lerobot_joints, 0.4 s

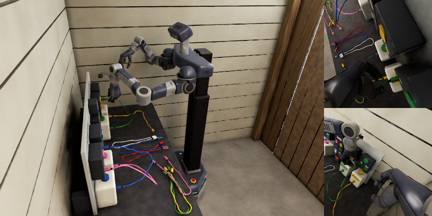R joints 72 83 -42 116 91 -87 28, 427 -231 385, 15 23 -96, 94 27 22, 24, tips 15 28 124, 23 66 125, 7 67 125, -10 40 66, -21 39 60. L joints 10 88 -71 69 73 -101 161, 572 -5 242, 28 -59 -76, 12 -76 63, 20, tips 15 -29 124, 24 -64 125, 6 -64 125, -9 -40 66, -21 -39 59. Torso joints 598. Base. Camera 580 1482 1014, -22 -83 -51, -97 25 2
{"right_j1.pos": 71.6, "right_j2.pos": 83.3, "right_j3.pos": -42.5, "right_j4.pos": 115.6, "right_j5.pos": 90.9, "right_j6.pos": -87.0, "right_j7.pos": 28.2, "right_grip.pos": 25, "right_thumb_x.pos": 14.9, "right_thumb_y.pos": 27.7, "right_thumb_z.pos": 124.4, "right_index_x.pos": 23.5, "right_index_y.pos": 66.4, "right_index_z.pos": 124.9, "right_middle_x.pos": 6.6, "right_middle_y.pos": 66.5, "right_middle_z.pos": 125.0, "right_ring_x.pos": -9.8, "right_ring_y.pos": 40.0, "right_ring_z.pos": 66.3, "right_little_x.pos": -21.0, "right_little_y.pos": 39.4, "right_little_z.pos": 59.6, "left_j1.pos": 9.6, "left_j2.pos": 87.7, "left_j3.pos": -70.9, "left_j4.pos": 68.7, "left_j5.pos": 73.3, "left_j6.pos": -101.5, "left_j7.pos": 161.0, "left_grip.pos": 21, "left_thumb_x.pos": 15.0, "left_thumb_y.pos": -29.3, "left_thumb_z.pos": 124.2, "left_index_x.pos": 23.8, "left_index_y.pos": -64.0, "left_index_z.pos": 125.0, "left_middle_x.pos": 5.9, "left_middle_y.pos": -64.1, "left_middle_z.pos": 124.8, "left_ring_x.pos": -9.5, "left_ring_y.pos": -40.1, "left_ring_z.pos": 65.7, "left_little_x.pos": -21.5, "left_little_y.pos": -39.0, "left_little_z.pos": 59.1, "t1.pos": 598.3, "forward.pos": 0.0, "left.pos": 0.0, "turn_left.pos": 0.0}

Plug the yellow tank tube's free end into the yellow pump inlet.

{"right_j1.pos": 71.6, "right_j2.pos": 83.3, "right_j3.pos": -42.5, "right_j4.pos": 115.6, "right_j5.pos": 90.9, "right_j6.pos": -86.9, "right_j7.pos": 28.2, "right_grip.pos": 25, "right_thumb_x.pos": 15.0, "right_thumb_y.pos": 28.0, "right_thumb_z.pos": 124.4, "right_index_x.pos": 23.5, "right_index_y.pos": 66.5, "right_index_z.pos": 124.9, "right_middle_x.pos": 6.6, "right_middle_y.pos": 66.6, "right_middle_z.pos": 125.0, "right_ring_x.pos": -9.8, "right_ring_y.pos": 39.8, "right_ring_z.pos": 65.8, "right_little_x.pos": -20.8, "right_little_y.pos": 39.5, "right_little_z.pos": 59.7, "left_j1.pos": 11.4, "left_j2.pos": 87.7, "left_j3.pos": -70.1, "left_j4.pos": 73.2, "left_j5.pos": 73.5, "left_j6.pos": -103.1, "left_j7.pos": 163.3, "left_grip.pos": 21, "left_thumb_x.pos": 15.0, "left_thumb_y.pos": -29.0, "left_thumb_z.pos": 124.3, "left_index_x.pos": 23.4, "left_index_y.pos": -64.2, "left_index_z.pos": 124.6, "left_middle_x.pos": 5.9, "left_middle_y.pos": -64.2, "left_middle_z.pos": 124.8, "left_ring_x.pos": -9.6, "left_ring_y.pos": -40.2, "left_ring_z.pos": 65.4, "left_little_x.pos": -21.1, "left_little_y.pos": -39.1, "left_little_z.pos": 58.6, "t1.pos": 598.3, "forward.pos": 0.1, "left.pos": 0.0, "turn_left.pos": 0.0}
